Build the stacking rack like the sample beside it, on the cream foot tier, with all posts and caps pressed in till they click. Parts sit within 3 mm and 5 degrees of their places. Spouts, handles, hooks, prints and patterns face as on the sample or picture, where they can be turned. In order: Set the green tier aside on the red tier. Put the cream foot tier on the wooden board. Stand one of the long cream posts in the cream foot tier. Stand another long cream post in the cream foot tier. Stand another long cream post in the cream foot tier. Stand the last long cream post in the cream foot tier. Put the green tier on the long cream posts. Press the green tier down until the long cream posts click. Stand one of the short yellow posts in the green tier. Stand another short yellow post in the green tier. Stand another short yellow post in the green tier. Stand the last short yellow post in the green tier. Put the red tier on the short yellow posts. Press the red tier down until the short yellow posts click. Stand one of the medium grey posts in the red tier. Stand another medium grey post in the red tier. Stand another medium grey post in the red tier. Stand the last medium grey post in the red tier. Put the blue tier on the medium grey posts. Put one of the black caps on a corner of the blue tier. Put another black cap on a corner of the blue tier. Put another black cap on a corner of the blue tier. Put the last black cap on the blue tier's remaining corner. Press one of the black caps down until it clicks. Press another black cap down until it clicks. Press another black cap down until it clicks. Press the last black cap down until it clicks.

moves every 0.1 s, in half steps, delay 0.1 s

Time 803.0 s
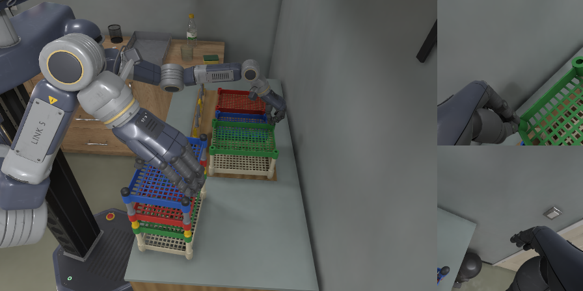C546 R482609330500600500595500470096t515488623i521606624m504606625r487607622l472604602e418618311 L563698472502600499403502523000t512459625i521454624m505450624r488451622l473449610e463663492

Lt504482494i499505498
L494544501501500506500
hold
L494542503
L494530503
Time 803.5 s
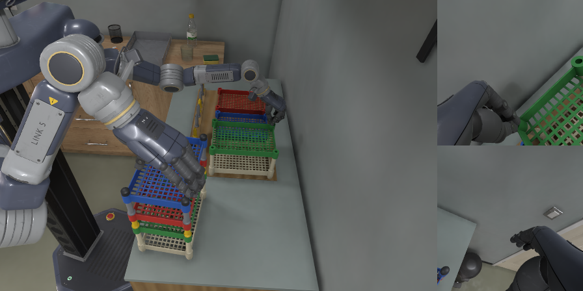C546 R483609330500600500595500470096t515488623i521606624m504606625r487607622l472604602e418618311 L563698472503600500403503523000t511459625i521454624m504450624r488453622l473451610e463663491

L494514503
L492486503e501490510
L484458502t505482494
L458444502t503496499i499499500m500501500r500498500
L422454506t503498499i499499500r500496500l500496500
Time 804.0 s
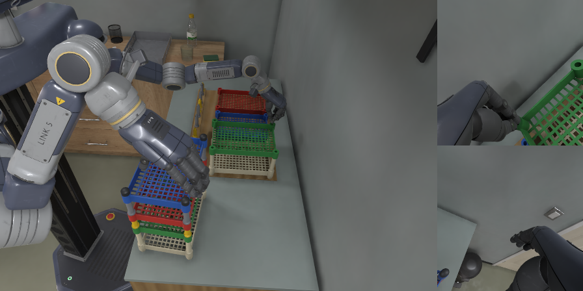C546 R484610331499600500595501470096t515488623i521606624m504606625r487607622l472604602e418618311 L562693472500600500403500523000t512456624i522452625m504448626r488453622l473451610e463662493

L400474506t503494498i499502499m500502499
L392488507t504489496i499505498m500503498
L390496507t504487495i499506497m500504498e439552530
L392498507t504487495e438548525
L390498505t504489497i500505498m500503499e437546515
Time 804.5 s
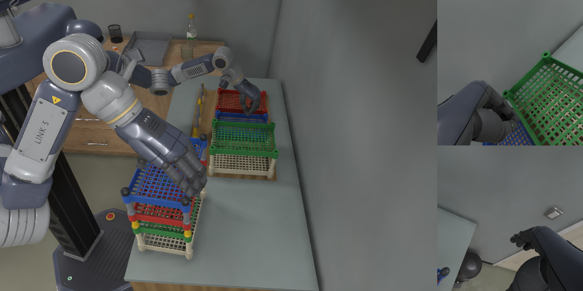C546 R483609331500600500595500470096t515488623i521606624m504606625r487607622l472604602e418618311 L534688474501600500403501523000t512456624i520450625m504448625r488449622l473447610e448675503

L390498505t503497499i501501500m500501500e436544507
L392506505e434544501
L402514506t502498499i500501500
L432526505t502497499
L464536502
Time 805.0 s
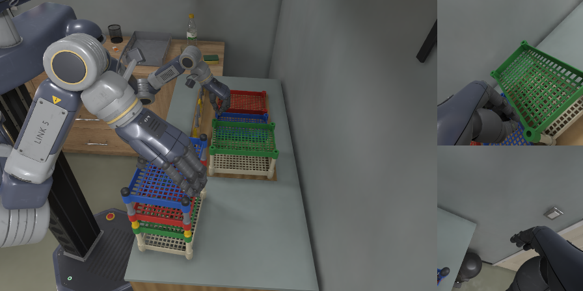C546 R483609331500600500595500470096t515488623i521606624m504606625r487607622l472604602e418618311 L507689475501600500403501523000t513457624i522449626m504448626r488449622l473447610e429688504

L486538499
L496534498m500502499
L498530500
L496528500
L496532500t502494498i500502499
